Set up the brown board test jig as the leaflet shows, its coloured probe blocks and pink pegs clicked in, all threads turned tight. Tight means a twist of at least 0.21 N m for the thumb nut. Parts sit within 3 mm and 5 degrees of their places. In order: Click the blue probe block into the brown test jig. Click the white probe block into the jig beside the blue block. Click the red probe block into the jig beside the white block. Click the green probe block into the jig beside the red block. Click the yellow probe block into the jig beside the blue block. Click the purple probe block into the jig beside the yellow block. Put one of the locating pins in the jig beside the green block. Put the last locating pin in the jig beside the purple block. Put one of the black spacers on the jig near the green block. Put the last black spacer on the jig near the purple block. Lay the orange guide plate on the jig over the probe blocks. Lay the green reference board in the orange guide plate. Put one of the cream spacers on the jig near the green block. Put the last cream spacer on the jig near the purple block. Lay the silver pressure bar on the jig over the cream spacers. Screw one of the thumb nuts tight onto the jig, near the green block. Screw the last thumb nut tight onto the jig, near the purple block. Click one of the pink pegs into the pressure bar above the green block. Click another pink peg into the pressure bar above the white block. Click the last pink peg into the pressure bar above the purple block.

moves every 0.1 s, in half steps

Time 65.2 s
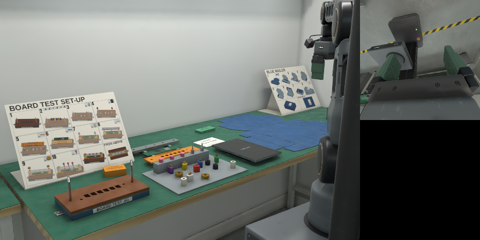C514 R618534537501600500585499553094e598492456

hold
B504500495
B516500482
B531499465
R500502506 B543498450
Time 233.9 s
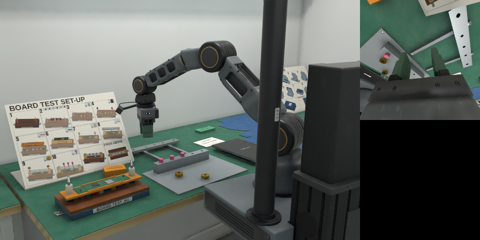C514 R467596589500600500470500595046e529516538

R511520597501470501500
R511522594500472500500
R510528596500472500500
R510534593503474500500
R510542584503476500500
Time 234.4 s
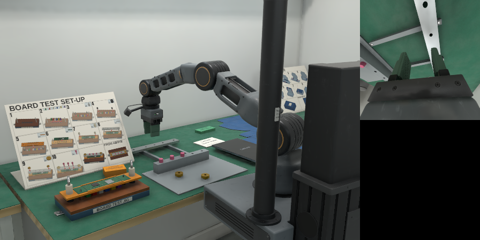C514 R470603615500600500446500584046e527533553

R508550573501478501500
R504552547501486501500
R501544523500494500500
R499528508
R498516504
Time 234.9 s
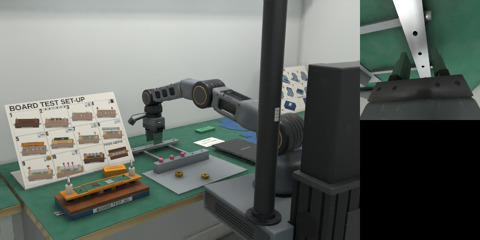C514 R471614624500600500438500579046e525550561

R499506501
hold
hold
hold
R501514499
R501526499503498500500
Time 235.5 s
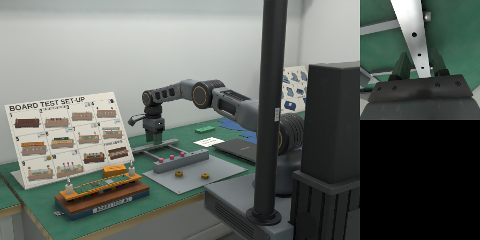C514 R471616624500600500438500579046e525551561

R501526499
R501516499500500500500
hold
hold
R500500500500500500477
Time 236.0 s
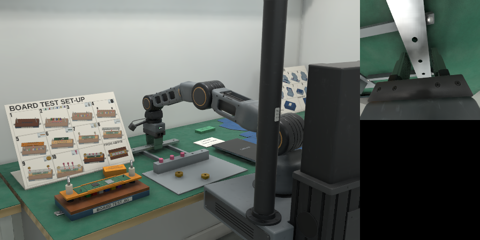C514 R471620624500600501438499578046e525552561

hold
hold
R500500500
hold
hold
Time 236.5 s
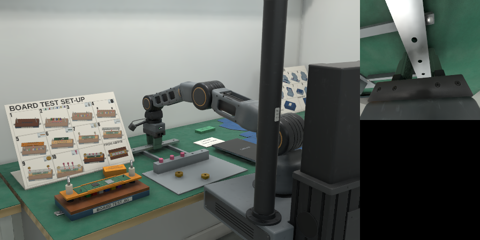C514 R471620624500600501438499578036e525552561

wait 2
R500488500
R503472497
R515450481
R529438461
R544438438
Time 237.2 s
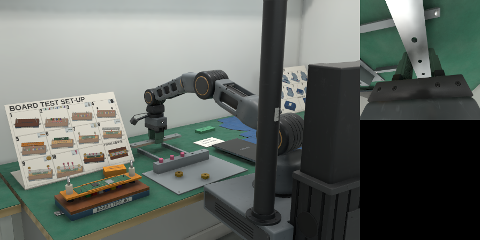C514 R474611620500600501438499578036e528539558

R556450421
R559460410
R555466408
R550470402
R543472398
